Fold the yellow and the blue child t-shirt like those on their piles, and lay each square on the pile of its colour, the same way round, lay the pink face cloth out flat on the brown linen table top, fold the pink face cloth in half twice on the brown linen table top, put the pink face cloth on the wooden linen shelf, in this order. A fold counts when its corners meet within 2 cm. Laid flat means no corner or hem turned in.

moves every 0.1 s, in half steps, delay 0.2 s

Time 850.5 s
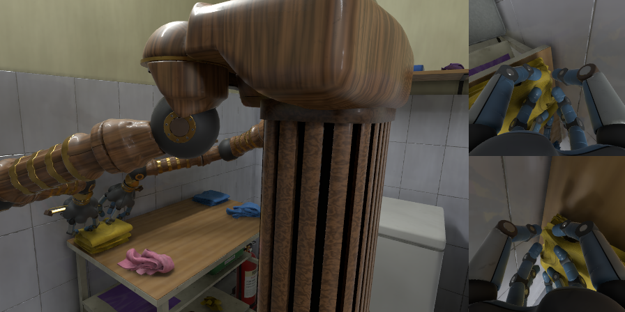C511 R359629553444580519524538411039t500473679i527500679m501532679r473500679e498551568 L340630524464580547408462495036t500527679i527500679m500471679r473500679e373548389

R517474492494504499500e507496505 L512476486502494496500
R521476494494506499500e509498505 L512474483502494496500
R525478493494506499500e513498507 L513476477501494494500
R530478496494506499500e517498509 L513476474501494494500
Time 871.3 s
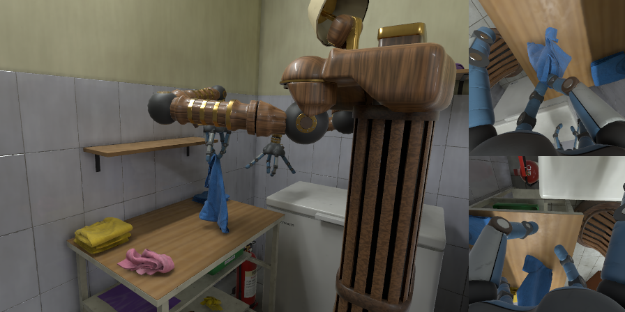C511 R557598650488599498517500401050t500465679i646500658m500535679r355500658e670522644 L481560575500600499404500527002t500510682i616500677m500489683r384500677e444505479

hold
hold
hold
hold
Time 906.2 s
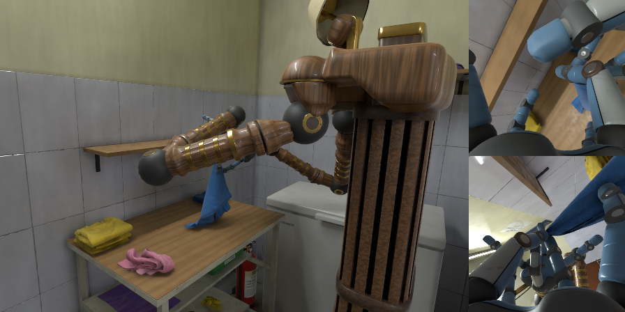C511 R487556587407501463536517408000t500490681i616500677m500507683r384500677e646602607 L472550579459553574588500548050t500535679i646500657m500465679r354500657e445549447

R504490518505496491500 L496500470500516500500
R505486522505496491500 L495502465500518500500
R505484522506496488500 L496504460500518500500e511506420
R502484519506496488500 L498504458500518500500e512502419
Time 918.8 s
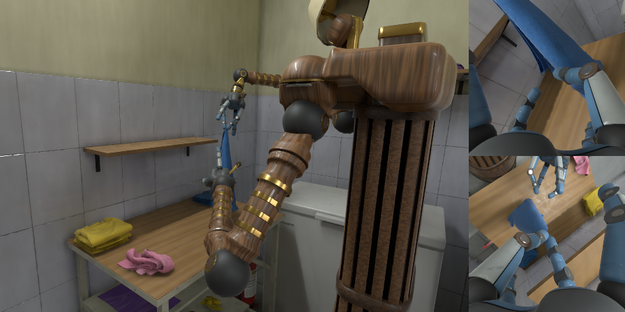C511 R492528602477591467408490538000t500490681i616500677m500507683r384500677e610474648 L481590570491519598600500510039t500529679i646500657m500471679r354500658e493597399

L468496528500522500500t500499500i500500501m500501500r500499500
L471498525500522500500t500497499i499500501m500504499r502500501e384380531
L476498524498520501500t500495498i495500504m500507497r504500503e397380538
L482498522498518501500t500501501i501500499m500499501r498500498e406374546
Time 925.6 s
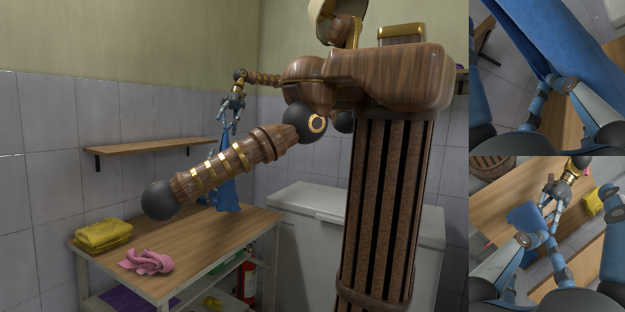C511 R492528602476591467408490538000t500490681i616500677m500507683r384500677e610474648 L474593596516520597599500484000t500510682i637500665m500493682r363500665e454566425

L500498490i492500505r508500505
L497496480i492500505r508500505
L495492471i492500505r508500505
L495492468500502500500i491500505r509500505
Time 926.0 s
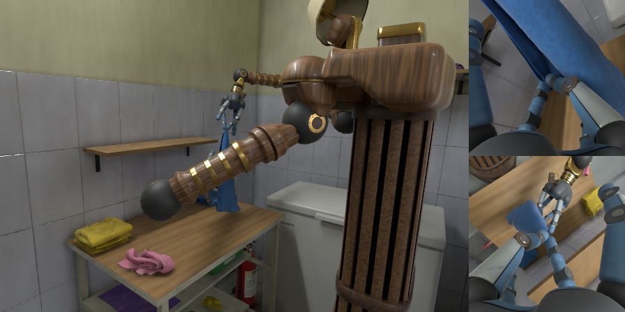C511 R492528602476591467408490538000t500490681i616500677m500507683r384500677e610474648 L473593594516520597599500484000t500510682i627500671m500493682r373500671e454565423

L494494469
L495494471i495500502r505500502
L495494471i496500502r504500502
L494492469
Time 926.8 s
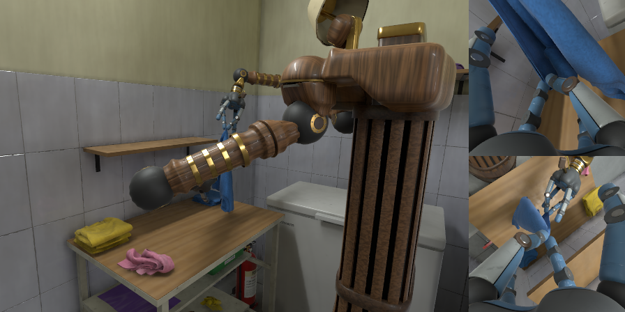C511 R492527602476591467408490538000t500490681i616500677m500507683r384500677e610474648 L470591583516520597599500483000t500510682i616500677m500493682r384500677e452554414

hold
hold
hold
L503496500
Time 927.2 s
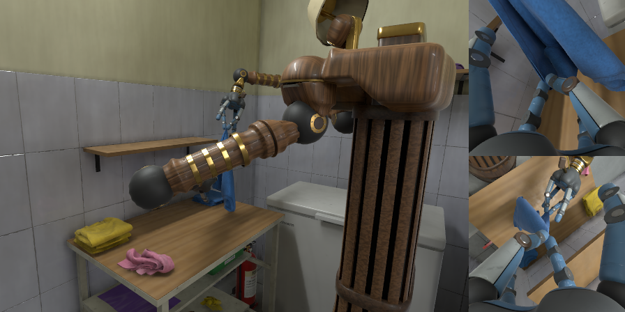C511 R492528602477591467408490538000t500490681i616500677m500507683r384500677e610474648 L470591584517521596599500483000t500510682i616500677m500493682r384500677e452554414

hold
hold
hold
R507498499 L501492492496500501500
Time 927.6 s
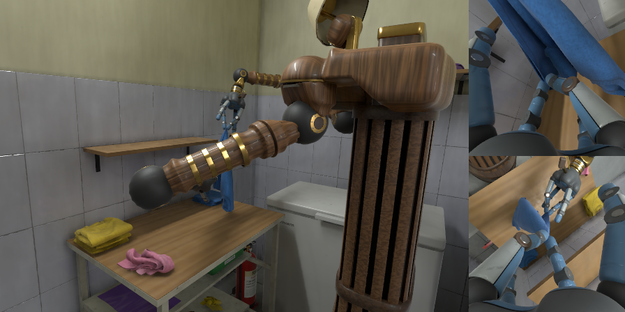C511 R492528602477591467408490538000t500490681i616500677m500507683r384500677e610474648 L471591584517521596599500483000t500510682i616500677m500493682r384500677e452554414

R511496501500498500500 L500486484491500502500
R514496502 L499480480488500502500
R515496503501498502500 L501478479487500500500
R515496503503496500500 L501476479486502498500
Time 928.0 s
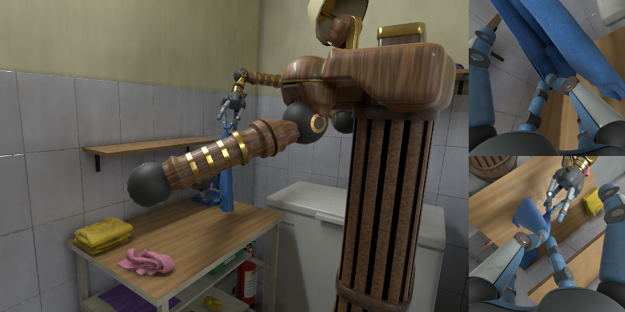C511 R493527603477591467408490538000t500490681i616500677m500507683r384500677e611474648 L470589581516526595599500483000t500510682i616500677m500493682r384500677e451550412

R517496502503496500500 L503474478484502500500
R517498502501496502500 L501470476483502501500
R518498504501496502500 L500468474483502501500
R518498504503496500500 L500466474483500501500
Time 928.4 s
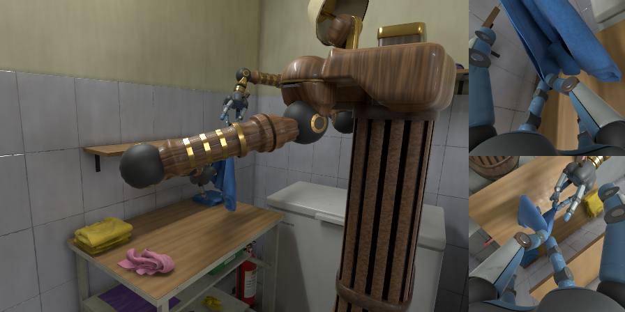C511 R496527604477592468407489535000t500490681i616500677m500507683r384500677e614475648 L470584576517537591598497483000t500510682i616500677m500493682r384500677e447535410

R520500502503496500500 L503466475482500499500
R520500502503494500500 L503464472480502501500e487352523
R520500502 L502462473480502501500e495336532
R520502502500496500500 L503462475479502499500e504362528
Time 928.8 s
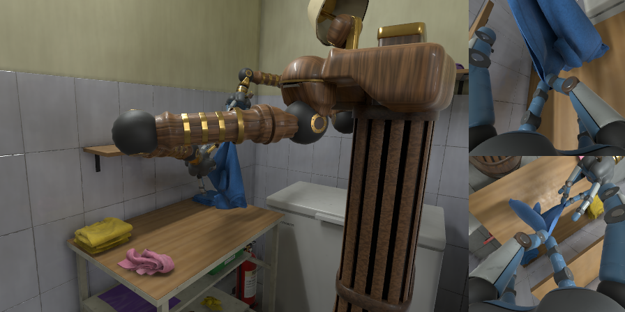C511 R500527605478592469406488531000t500490681i616500677m500507683r384500677e618475649 L469577570517549585598495483000t500510682i616500677m501492683r384500677e444512411

R520502502501494502500 L503462475477502500500e509406511
R518502501503494500500 L505458473478502502500e511436504
R519504498503494500500 L507458474477502500500e510456503
R518504496503494500500 L505458473479502499500e511458504
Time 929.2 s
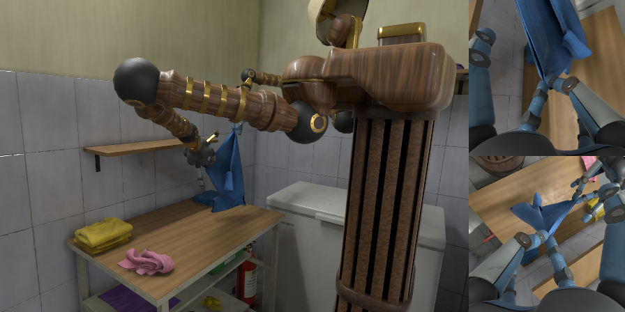C511 R504528605478593469405487527000t500490681i616500677m500507683r384500677e621476649 L469568564518562576598492484000t500510682i616500677m500493682r384500677e447488413

R516504498503496500500 L504456476479502499500e510464503
R516504498503496500500 L505456478479502499500e507472505
R516506498501494502500 L505456478479502499500e502488506
R515506496501494502500 L504456479478502502500e498498507
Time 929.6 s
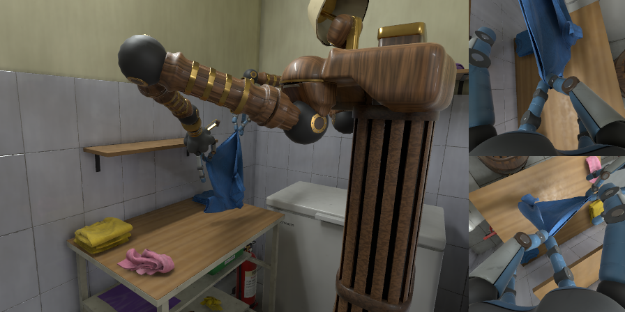C511 R507529605479593470404486523000t500490681i616500677m500507683r384500677e623477649 L470560558519574564598489484000t500511682i616500677m501493682r384500677e450477413

R513508494503496500500 L505458481480502501500e498494514
R511506494503496500500 L506458482480502501500e496494518
R511506494503496500500 L508460484480502501500e492506519
R511506491503496500500 L509462485482500499500e489514521
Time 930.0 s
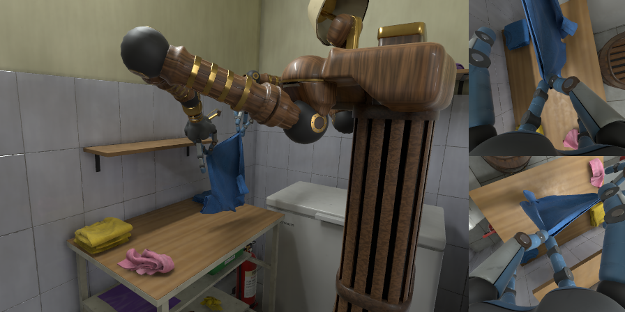C511 R510531605479593471403485519000t500490681i616500677m500507683r384500677e625478650 L471551553519583552598487485000t500511682i616500677m501493682r384500677e450474414

R509506493501496502500 L507462487482500499500e489512524
R509506493501496502500 L507464487483502501500e492498529
R508508491503496500500 L507468489484502500500e492500529
R508506491503496500500 L507470489486500498500e490510529
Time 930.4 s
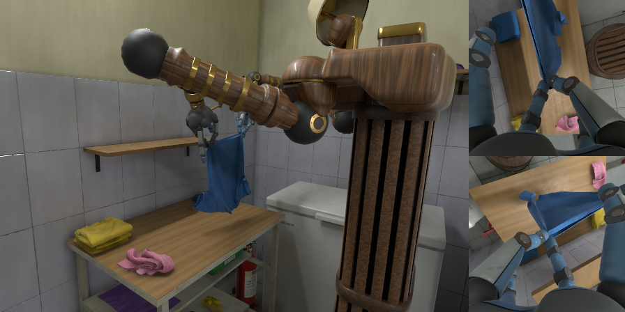C511 R512533603479594471403484516000t500490681i616500677m500507683r384500677e627479650 L473543550519590540598485486000t500511682i616500677m501493682r384500677e449474418

R507504492500496500500 L507472489487500500500e492504529
R505504493500496500500 L507474492487500500500e495496529
R505504493 L506478495488500502500e494500528
L505488496
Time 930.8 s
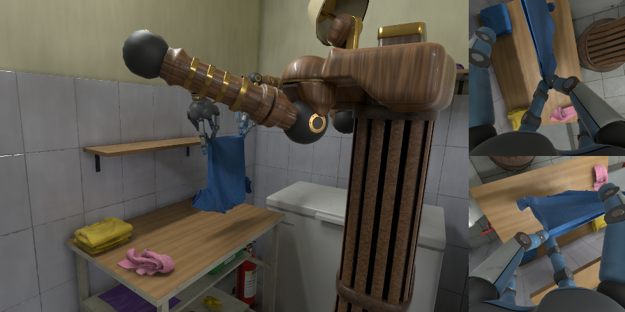C511 R513535602480594472402483513000t500490681i616500677m500507683r384500677e627479650 L474537548520593531598483488000t500511682i616500677m501493682r384500677e448474423

hold
R502498496
hold
L500498497
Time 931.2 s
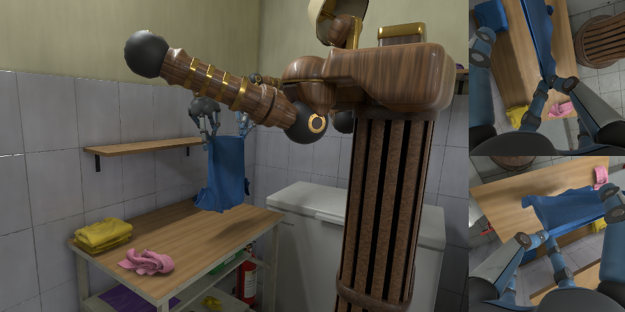C511 R513535602480594472402483513000t500490681i616500677m500507683r384500677e627479650 L475535548519594528598484488000t500511682i616500677m501493682r384500677e448474424

hold
L500498497
hold
hold
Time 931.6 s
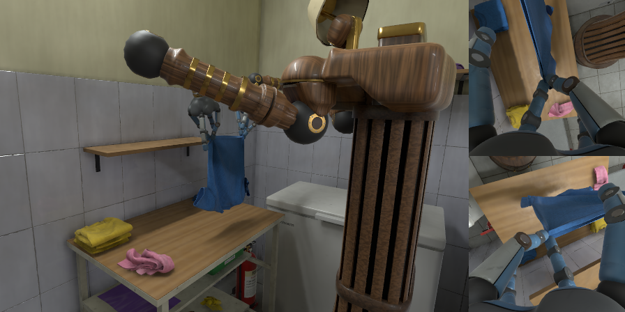C511 R513535602480594472402483513000t500490681i616500677m500507683r384500677e627479650 L474535548519594528598484488000t500511682i616500677m501493682r384500677e448474424

Lm499518491
R502498499501500502500
hold
hold
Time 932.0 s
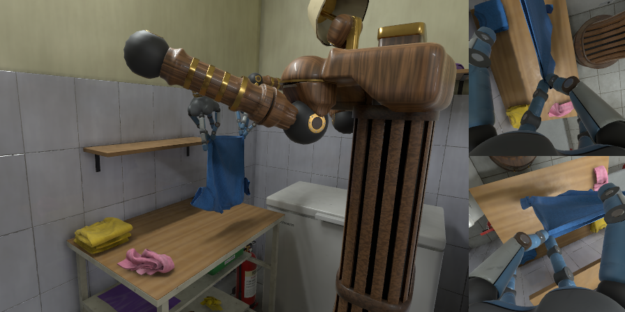C511 R513535602480594472402483513000t500490681i616500677m500507683r384500677e627479650 L474535548519594528598484488000t500511682i616500677m501493682r384500677e448474424

hold
hold
hold
hold
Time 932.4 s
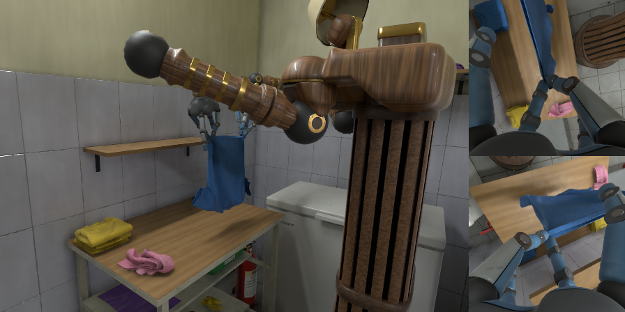C511 R513535602480594472402483513000t500490681i616500677m500507683r384500677e627479650 L474535548519594528598484488000t500511682i616500677m501493682r384500677e448474424

hold
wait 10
R513498487499502496500 L511498489496496498500
R525498477499504493500 L522498480493492495500e495512504
R533498474499504493500 L529498475491490495500e490526503
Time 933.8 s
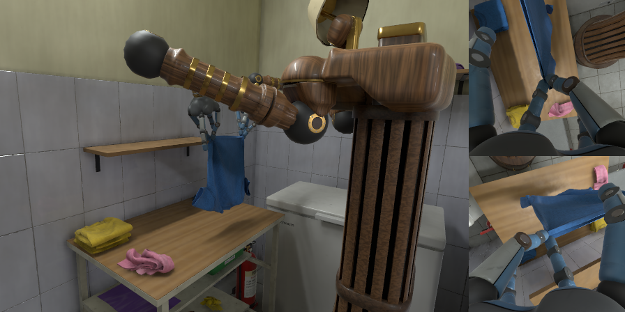C511 R514535601481594472402484513000t500490681i616500677m500507683r384500677e627479650 L475535547519594527598483489000t500511682i616500677m501493682r384500677e448473424

R533498471498504491500 L529498472489488493500e494514505
R535498470500504490500 L532498472489488493500
R535500470500504490500 L535498473489486493500
R539500469498506488500 L536498471487486493500e498504504
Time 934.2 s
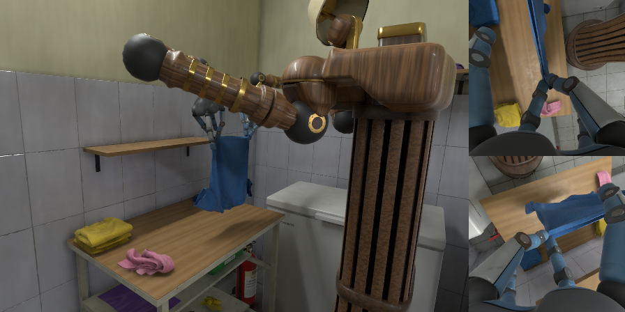C511 R521535595486595472402490517000t500490681i616500677m500507683r384500677e630475649 L481535541522595522598478500000t500511682i616500677m501493682r384500677e448475423

R541498468497506487500e497502500 L536498469487486493500e491522507
R539498469497506487500e491518507 L538500467487484493500e495512504
R538500467499506486500e491512505 L539500469485484491500e502490503
R541500468499508486500e496492498 L542498469485484491500e506486501
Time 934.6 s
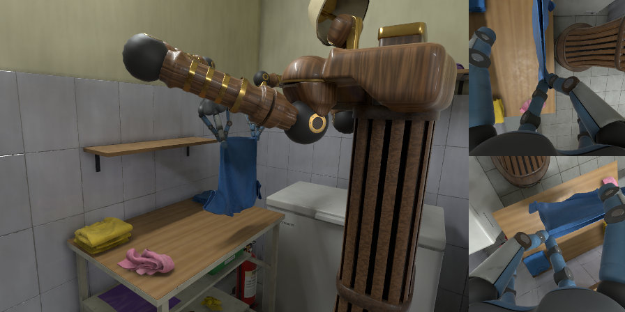C511 R530535589493596472402499522000t500490681i616500677m500508683r384500677e631476649 L489535535524596516595474514000t500511682i616500677m501493682r384500677e448476423

R542498466498510484500e499486496 L545498467485484491500e497506505
R544500465499516483500e492508503 L550502463484488492500e489526511
R545508464501520482500e491512505 L551508462485494494500
R545514464501522482500e494506502 L554514462485498494500
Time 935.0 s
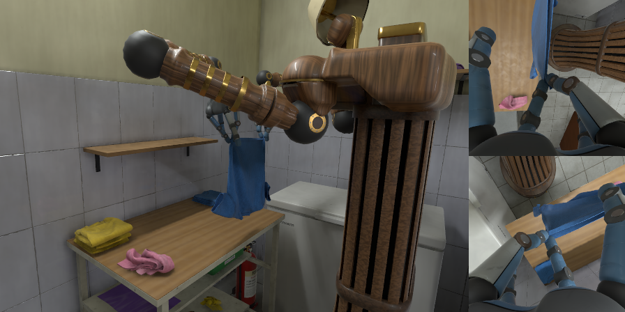C511 R539535582501596471405510530000t500490681i616500677m500508683r384500677e631475648 L500535527528596508591470528000t500511682i616500677m502493682r384500677e448476423

R547518466502524480500e488518507 L557522460485498494500
R545522467501524479500e487514506 L554530462485498494500
R539526469501524479500 L545532470485498494500
R530528476502524480500 L529534479488498494500
